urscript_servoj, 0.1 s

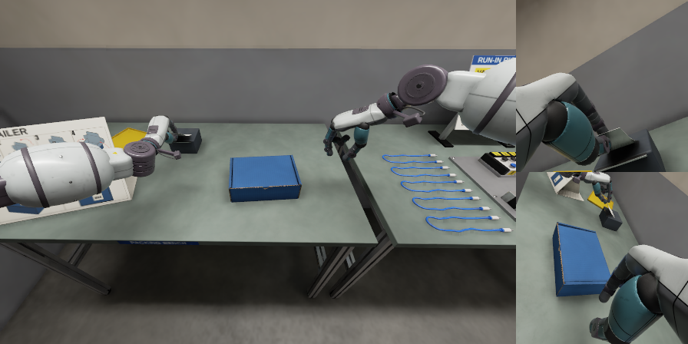R joints 126 66 -106 108 107 -49 -23, 681 -256 200, -1 0 -100, 52 86 0, 16, tips 21 33 153, 23 83 155, 9 55 93. L joints 100 60 -99 101 -20 -48 116, 889 346 138, 73 -1 -69, -68 -14 -72, 0, tips 22 -48 152, 25 -67 154, 9 -55 81. Torso joints 471. Base. Camera 203 0 585, 71 0 -70, 0 -100 0
servoj([2.2020, 1.1440, -1.8423, 1.8892, 1.8726, -0.8636, -0.3953]) # right
rq_move(221) # right
set_thumb([0.021, 0.033, 0.153]) # right
set_index([0.023, 0.083, 0.155]) # right
set_middle([0.009, 0.055, 0.093]) # right
servoj([1.7520, 1.0556, -1.7315, 1.7653, -0.3429, -0.8337, 2.0208]) # left
rq_move(255) # left
set_thumb([0.022, -0.048, 0.152]) # left
set_index([0.025, -0.067, 0.154]) # left
set_middle([0.009, -0.055, 0.081]) # left
set_torso([0.471])
set_base([0.000, 0.000, 0.0000])

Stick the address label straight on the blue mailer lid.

servoj([2.2029, 1.1447, -1.8423, 1.8906, 1.8716, -0.8640, -0.3941]) # right
set_index([0.022, 0.083, 0.155]) # right
servoj([1.7953, 1.0987, -1.7233, 1.8363, -0.2756, -0.8447, 1.9563]) # left
set_middle([0.009, -0.054, 0.083]) # left
set_base([0.000, 0.000, -0.0001])
